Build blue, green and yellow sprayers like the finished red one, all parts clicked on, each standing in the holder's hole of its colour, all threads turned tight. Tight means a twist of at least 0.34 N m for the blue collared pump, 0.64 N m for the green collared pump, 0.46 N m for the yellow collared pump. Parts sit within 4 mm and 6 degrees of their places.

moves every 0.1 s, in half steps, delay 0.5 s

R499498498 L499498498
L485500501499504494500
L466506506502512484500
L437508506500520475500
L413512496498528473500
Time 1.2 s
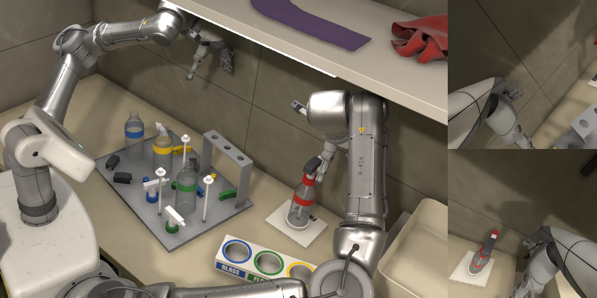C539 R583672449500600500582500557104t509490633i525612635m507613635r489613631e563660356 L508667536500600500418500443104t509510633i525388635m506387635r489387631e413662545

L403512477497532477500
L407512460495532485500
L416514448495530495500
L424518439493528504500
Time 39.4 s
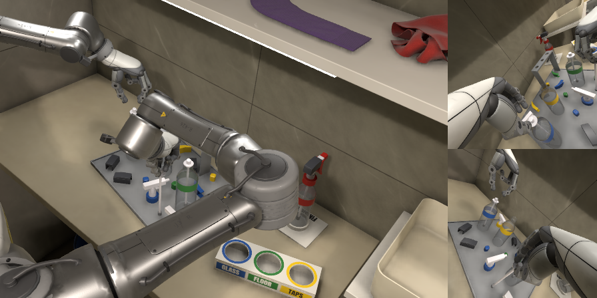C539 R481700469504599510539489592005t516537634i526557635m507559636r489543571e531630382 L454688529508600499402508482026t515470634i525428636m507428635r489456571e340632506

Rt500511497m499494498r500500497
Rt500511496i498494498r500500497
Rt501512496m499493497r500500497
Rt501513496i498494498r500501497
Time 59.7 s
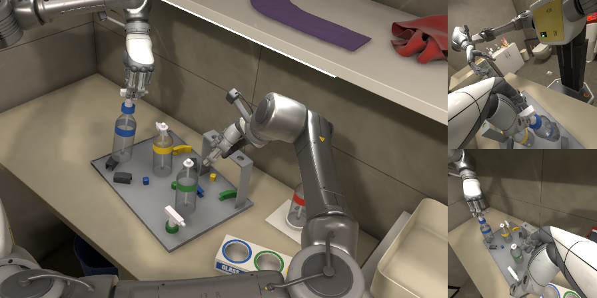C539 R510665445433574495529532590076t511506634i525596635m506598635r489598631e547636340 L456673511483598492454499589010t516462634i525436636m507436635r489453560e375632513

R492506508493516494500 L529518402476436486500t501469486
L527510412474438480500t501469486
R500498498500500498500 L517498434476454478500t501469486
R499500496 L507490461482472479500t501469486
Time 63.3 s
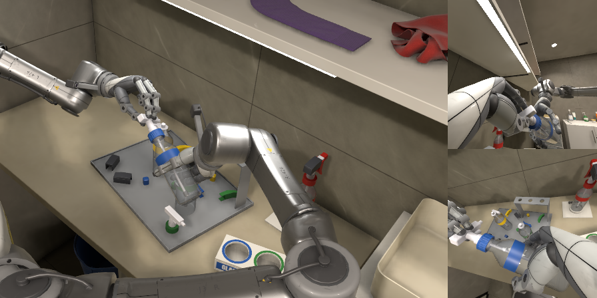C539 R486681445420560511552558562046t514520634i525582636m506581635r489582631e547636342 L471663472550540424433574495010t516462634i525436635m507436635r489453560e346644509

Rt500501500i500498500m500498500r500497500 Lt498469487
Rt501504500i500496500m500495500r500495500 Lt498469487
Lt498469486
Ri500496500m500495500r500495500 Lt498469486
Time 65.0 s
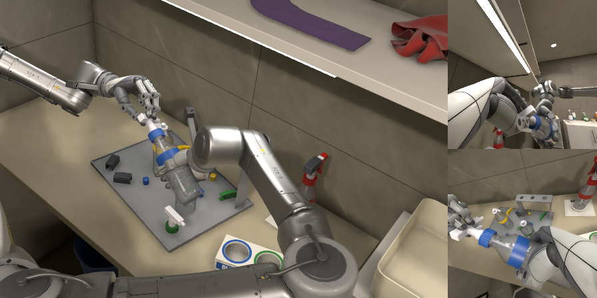C539 R484683445421560510552558563009t517539630i524569633m506559630r489570631e546637344 L471663472550540424435576497010t516462634i524436636m507436635r489453560e346645509

Rt498514496i499490498m500505502 L499496494554544424500t496470487
Rt498510498i499492499m500504502r500499500 L499496494556544425500t496470486
Rt497508499i499493499m500504501 L499498496556544427500t496470486
Rt497508499i499491499 L499498496556544427500t496470487e567476501
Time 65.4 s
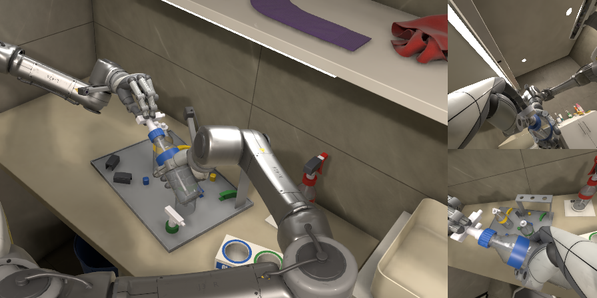C539 R484683446421560510552558563012t516535631i525569633m506559631r489566630e546637344 L471663472550542425472591532010t517462634i524436636m507436635r489453560e358650512

Rt497509498i499491498e500498502 L499496496556544425500t496470487
Rt498512497i499490497 L499496496556544425500t496470487
Rt498514496i499489497m500499500 L497496495556544425500t496470487
Rt498518494i499488496m500498499 L497498495556544427500t496470487
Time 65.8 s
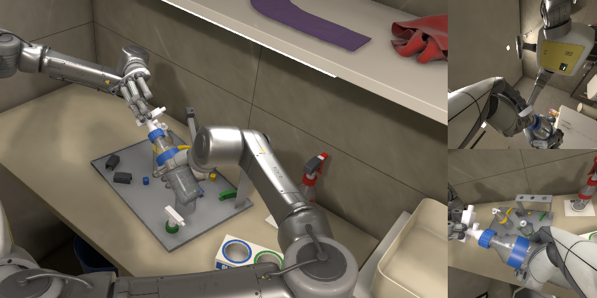C539 R484683445421560510552558563018t516533632i525571634m506564633r489568630e546637344 L471663472551544426534568565010t516462634i524436635m507437635r489453560e373653513

Rt499523492i499485496m500496499r500498500 L499498498556542427500t496470487
Rt499514496i499491498m500498499r500499500 L499498498550538434500t495470487
Rt499501500i500499500m500501500 L499498498540530450500t495470487
Rt499497501i500501500m500503501r500500499 L499498498526518467500t495470487
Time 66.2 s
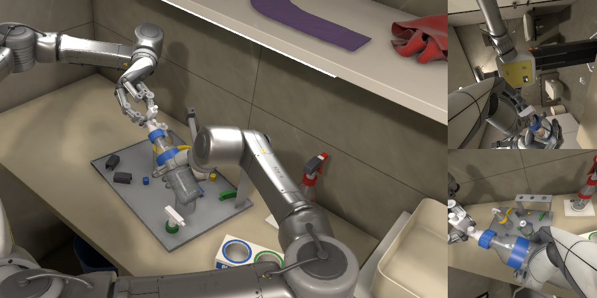C539 R484683445420560511552558562021t516532633i525571635m506567634r489567630e546636344 L472663472553544428578508562010t517462633i524436635m507437635r489453560e383648513

Rm500504501r500501500 L499498498512508484500t495470487
Rt500499500i499500500 L499500498t495470487
Ri500501500m500503500r500502500 Lt495470487
Rt499497500i500504500m500505500r500505500 Lt495470487
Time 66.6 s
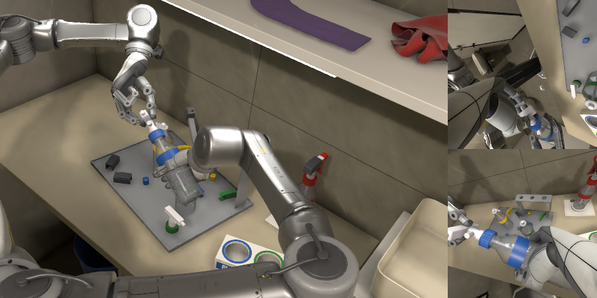C539 R484683445420560510552558562016t516535632i525570634m506564633r489568631e546636344 L471663472555543428579446528010t517462633i524436635m507437635r489453560e382643513

Rt498490501i500509501m500512501r500511500 Lt495470487
Rt497484501i500515501m500515502r500517501 Lt495470487
Rt497485501i500518500m500516501r500516501 Lt495470487
Rt499491500i500514499 Lt495470487
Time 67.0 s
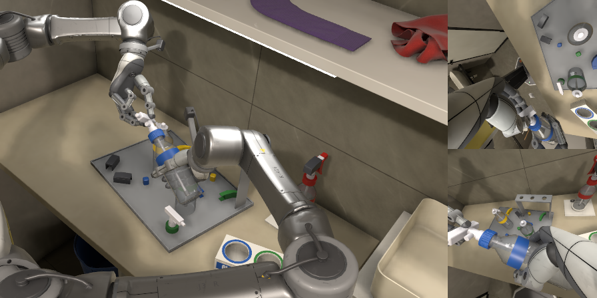C539 R484683445420560511552558562024t515530633i525572634m506567633r489569630e546636344 L471663472556543429572432515010t517462633i524436635m507437635r489453560e379641514

Ri500503500m500505500 L499498498497498503500t494470487i498518493
R500498498t500499500i500496500 L499496496488490518500t494470487
L501496496475480535500t494470487
R500498498i500497500e499504504 L500498498461472553500t494470487i497517493e529514499
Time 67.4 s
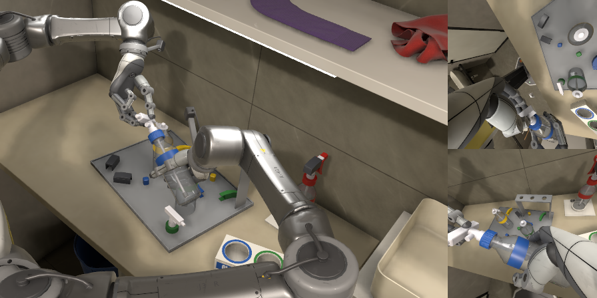C539 R484683445420560511552558562043t514521633i525582635m506579634r489580631e546636344 L471663472555543429572432515010t516462634i524436635m507437635r489453560e379641514

L500500498453466563500t494470487
L500498498449462568500t494470487
L500496498449460570500t494470487
L500498498449460568500t494470487
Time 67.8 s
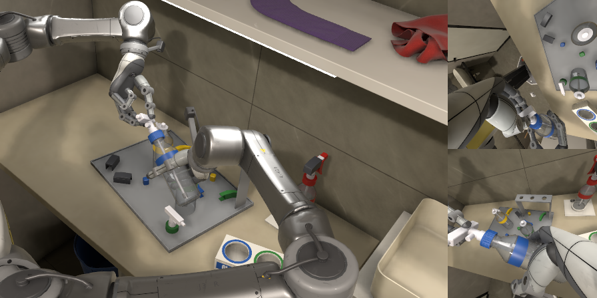C539 R484683445420560511552558562062t512513634i525592635m506589635r489590631e546636344 L471663472555543429575437520010t516463634i526436635m507436635r489453560e380642514

L499500498449462568500t494470487
L499500498447462568500t494470487e469528499
L500500498447460568500t494470487
L499498498449460568500t494470487
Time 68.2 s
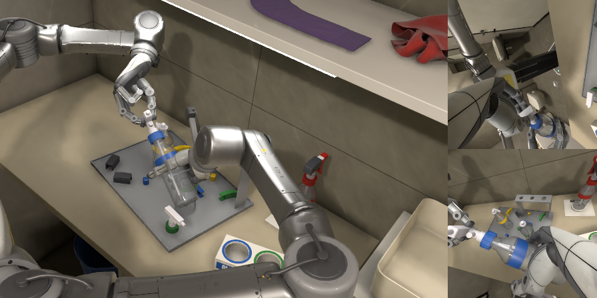C539 R484683446420560511552558562061t512512634i525589635m506589635r489590631e546636344 L472663472553545428584484552010t516463634i526436635m507436635r489453560e384646513

L499500498449460568500t494470487m499515492
L499500498449460568500t494470487
L499500498449460568500t494470487e428494493
L499500498449460568500t494470487
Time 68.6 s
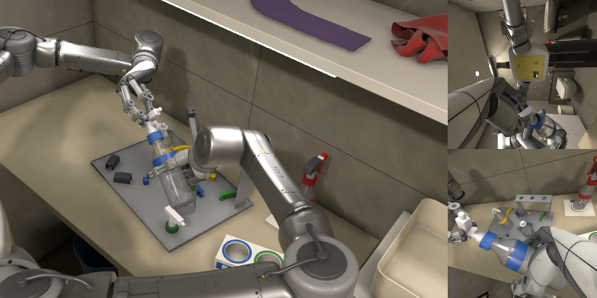C539 R484683446420560511552558562061t512512634i525589635m506589635r489590631e546636344 L472663472550545426558546567010t516462634i526436635m507436636r489453560e380652513

L499498498449458568500t494470487
L497500497449458570500t494470487
Rt500503500i500497500m500498500r500498500 L497498497449460568500t494470487e432464484
Rt501506500i500494500m500494500r500494500 L497498495452460567500t494470487
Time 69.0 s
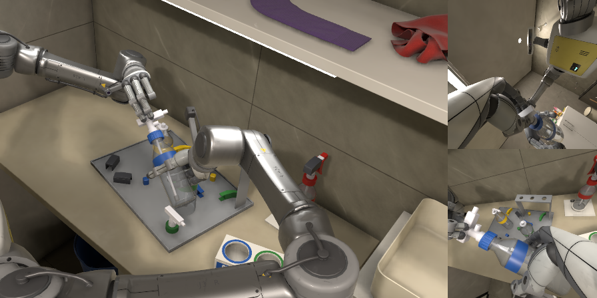C539 R484683446420560511552558562061t512512634i525589635m506589635r489590631e546636344 L472663472549543424505585552010t516462634i526436635m507436635r489453560e368654513

Rt501509500i500491500m500491500r500491500 L499498496455464563500t494470487
Rt502511500i500489500m500490500r500489500 L497498495466472548500t494470487
Rt502510500i500489500m500489500r500489500 L497500495481482530500t494470487
Rt501509500i500491500m500494500r500495500 L497498495492490517500t494470487
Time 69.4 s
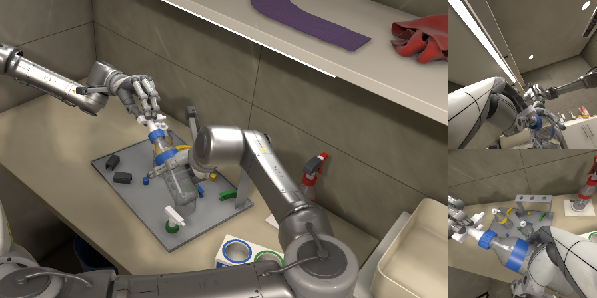C539 R484683446420560511552558562061t512512634i525589635m506589635r489590631e546636344 L472663472550540423449585512010t516462634i526436635m507436635r489453560e352649511

Rt500503500i500496500m500495500r500495500 L499498496502498500500t494470487
Rt500498500i500501500m500497500r500496500 L501496496515510481500t494470487
Rt501513497i499492498m500496499r500494500 L501496496527520465500t494470487
Rt504536486i498479493m500490496r500498500 L501496496537530447500t494470487
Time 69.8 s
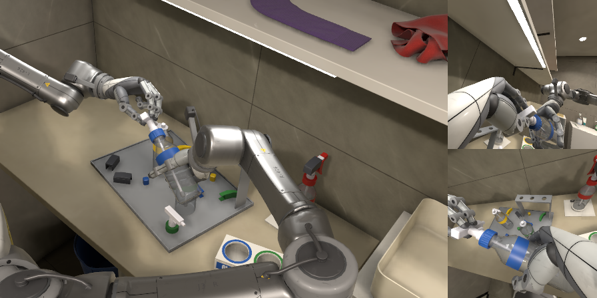C539 R484683445420560511552558562043t514521634i525580635m506580635r489581631e546636344 L472664472552537423420553472010t516462634i526436635m507436635r489453560e341642507

Rt507551473i497469487m500485494r500496500 L501498496546536435500t494470487
Rt505542478i497472488m500489495r500491497 L499500494551540430500t494470487e573534521
Rt503534484i498474490m500495498r500489496 L499498494551540430500t494470487
Rt502532485 L500496492551540430500t494470487
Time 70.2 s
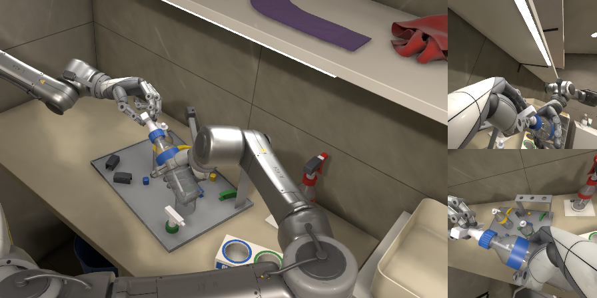C539 R484683446420560511552558562030t515527634i525573635m506572635r489573631e546636344 L472664472552538424420552471010t516462634i526436635m507436635r489453560e340642507

Rt502533485i500478493m500501501r500496499 L499496494551540432500t494470487m499514493
Rt502531486i497481494m500502501r500499501 L499498494551542432500t494470487i497518493
Rt501526490i497485496m500504502r499500501 L499500494551542430500t493470487
Rt500520494i498488498m500505503r499500501 L499498494551542430500t494470487
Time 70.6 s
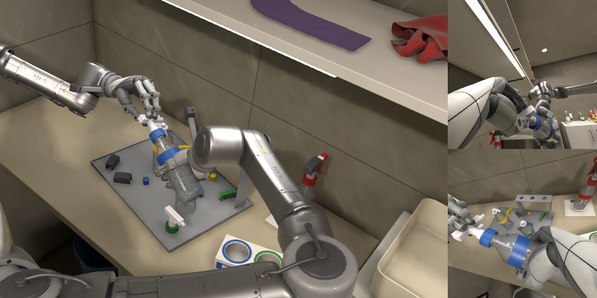C539 R484683446421560510552558563008t517539630i522568632m506559630r489570631e546636344 L472664473551540424448585510010t516463634i525436635m507437635r489453560e351648511

Rt499515496i499490498m500505502 L497496493551540432500t494470487e569488502
Rt498512498i499492499m500505502r500499500 L497496493551540432500t494470487
Rt498509498i500493499m500504501 L497496493553540432500t494470487
Rt497507498i500495499m500503501 L499498494553540432500t494470487
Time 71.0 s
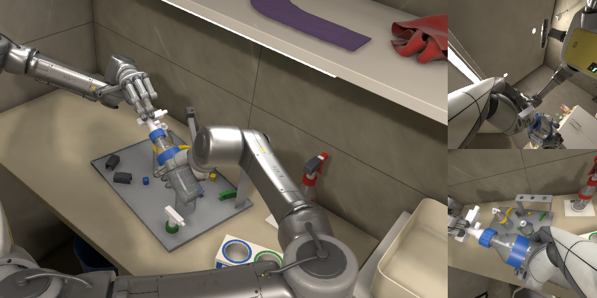C539 R484683446421560510552558563012t516535631i525568633m506559630r489566630e546636344 L472663472551543425503586551010t516463634i526436635m507437635r489453560e366653513

Rt498508498i500493499 L499498494553540432500t494470487
Rt498512497i499490498m500499500 L499498496553540432500t494470487
Rt499522493i498486496m500497499r500498500 L497498495553540432500t494470487e504466501
Rt500525491i498484494m500496498 L497498495551538432500t494470487
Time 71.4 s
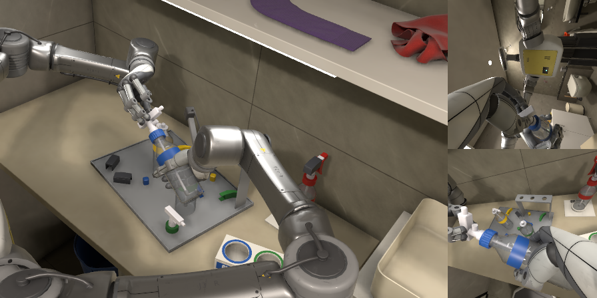C539 R484683446421560510552558563018t516533632i524569634m506565633r489568631e546636344 L472663472552544426556547568010t516463634i526436636m507437635r489453560e379652513

Rt499516495i499490497m500498499 L497498495547534437500t494470487
Rt499502500i500499500m500502501r500500499 L499498496536526453500t494470487
Rt499497501i501502501m500503501r500501500 L499498498523518470500t494470487
Ri501502501m500504501 L499500498t494470487
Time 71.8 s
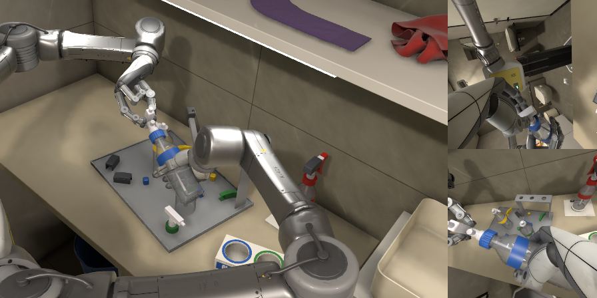C539 R484683445420560511552558562020t516532632i525570635m506567634r489567631e546636344 L472664472553544428583486553010t516463634i526436636m507437635r489453560e384647513

Rt500499500r500501500 L499500496505502497500t494470487
Ri500501500m500503500r500502500 Lt494470487
Rt500497500i500503500m500504500r500504500 Lt494471487
Rt498491501i500509500m500511501r500511500 Lt494471487
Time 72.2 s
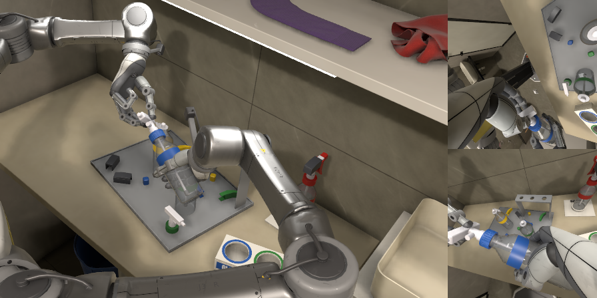C539 R484683445420560511552558563018t516533632i524569634m506565633r489567631e546636344 L472663471556543429575437521010t516463634i526436636m507437635r489453560e380642513

Rt497484501i499515500m500514502r500518500 Lt494471487
Rt497485501i499518500m500515502r500516500 L500498498t494470487
Ri499515499m500511500r500510500 Lt494470487
Rt499497500i500505500m500506500 L499498498497498505500t494470487
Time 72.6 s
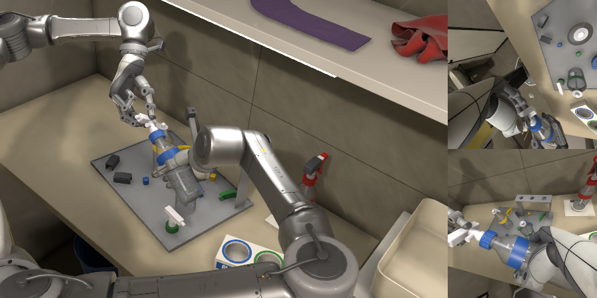C539 R484683446420560511552558562025t515530633i525572635m506569633r489569631e546636344 L472664471556543429572432515010t516462634i526436636m507437635r489453560e379641514

R501496496i501497500 L499498498485490519500t494470487
L500496498473480537500t494470487
L500498498459470554500t494470487
L501498496453464563500t494470487e523524499
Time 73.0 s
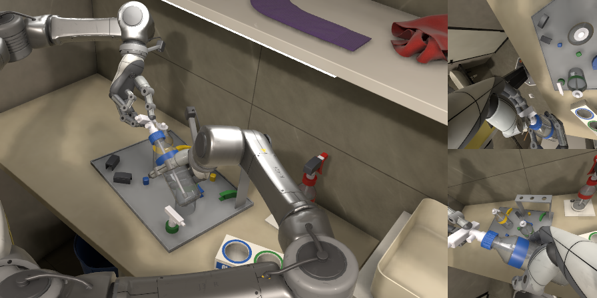C539 R484683446420560511552558562053t513516634i524587635m506583635r489586631e546636344 L472664471556543429572432515010t516463634i526437635m508437635r489453560e380641514

L500500498449464568500t494470487
L499498498447464568500t494470487
L499500498447462568500t494470487
L500498498447460570500t494470487
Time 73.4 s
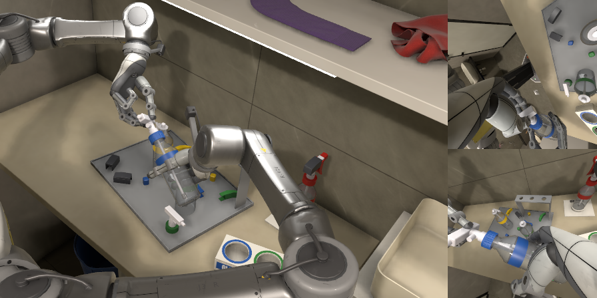C539 R484682445420560511552558562061t512513634i525591635m506589635r489589631e546636344 L472664471555544429579445526010t516463634i526437635m508437635r489453560e382643513

L500498498447462570500t494470487e469528499
L499500498447462568500t494470487
L499500498447460568500t494470487
L499500498447460568500t494470487i496517492
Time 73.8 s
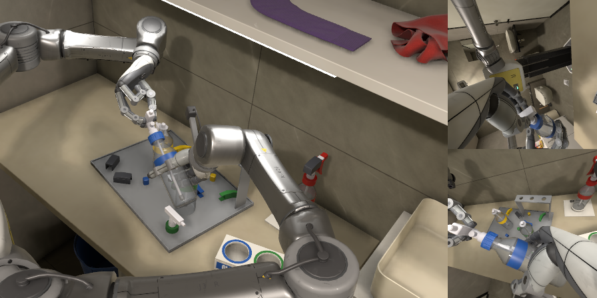C539 R485683445420560511552558562060t512513634i525590635m506589635r489589631e546636344 L472663471552544427581502558010t516463634i526437635m508436635r489453560e385648513

L499498498447460568500t494470487e433502497
L497500497447460568500t494470488
L497500497447460568500t494470488
L497500497447460570500t494470488
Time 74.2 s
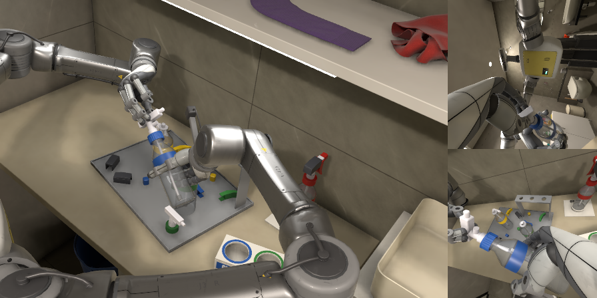C539 R485682445420560511552558562060t512513634i525590635m506589635r489589631e546635344 L472663472550543425546560565010t516463634i526437635m508436635r489453560e378653513

L499500498447462570500t494470488
Rt500503500i500497500m500497500r500497501 L499498496449462568500t494470487e436462485
Rt501506500i500493500m500494500r500494501 L499496496452460567500t494470487
Rt501509500i500490500m500491500r500491500 L497498495457464562500t494470487
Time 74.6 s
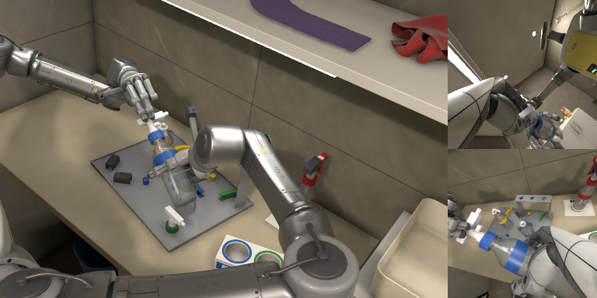C539 R484683445420560511552558562060t512513634i525590635m506589635r489589631e546636344 L472664472550540423490591541010t516463634i525437635m508437635r489453560e363654513

Rt502511500i500489500m500489500r500489500 L495500495467474546500t494470487
Rt502510500i500489500m500489500r500489500 L496500493479484530500t494470487
Rt501509500i500491500m500495500r500495500 Lt494470487
Rt500502500i500496500m500495500r500495500 L499496496504500499500t494470487
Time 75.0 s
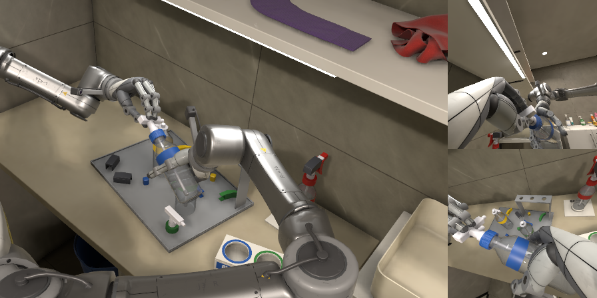C539 R484683446420560511552558562059t512513634i525589635m506589635r489589631e546636344 L472664472552536422439580496010t516463634i524437635m507437635r489453560e348648510

Rt500502500i499500500 L500496498517508479500t494470487
Rt501514496i499492498m500495498r500494500 L500496498527518461500t494470487
Rt504536486i498480493m500490496r500496500 L501496496539530445500t494470487
Rt506546476i497472489m500487494r500492497 L501498496548536435500t493471487
